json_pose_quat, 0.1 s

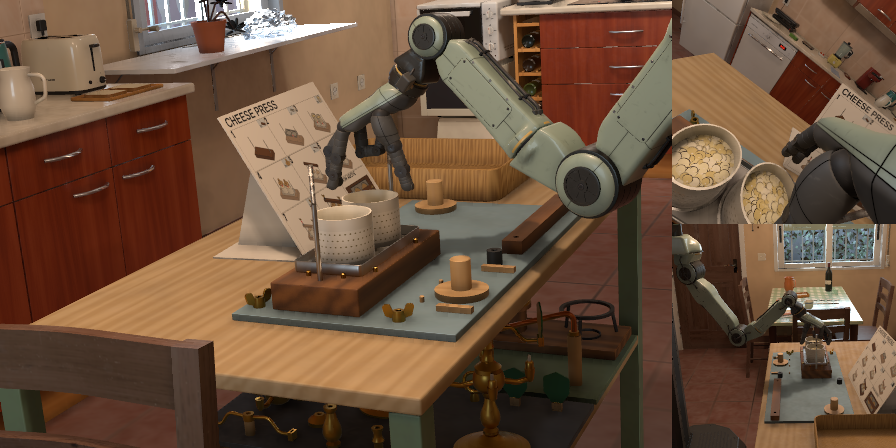R 691 -175 171, 0 0 -100, 99 -14 0, 113, tips 19 -10 148, 30 121 151, 8 123 150, -14 48 79. Base. Camera 87 1520 574, 36 -90 -25, -93 -35 -8
{"arm": {"position": [0.691, -0.175, 0.171], "rotation": [0.001, 0.754, 0.657, 0.002], "gripper": 0.113, "thumb": [0.019, -0.010, 0.148], "index": [0.030, 0.121, 0.151], "middle": [0.008, 0.123, 0.150], "ring": [-0.014, 0.048, 0.079]}, "base": [0.000, 0.000, 0.000]}

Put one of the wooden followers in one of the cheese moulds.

{"arm": {"position": [0.687, -0.171, 0.174], "rotation": [0.001, 0.758, 0.652, 0.002], "gripper": 0.111, "thumb": [0.019, -0.008, 0.149], "middle": [0.008, 0.121, 0.150], "ring": [-0.014, 0.049, 0.079]}}
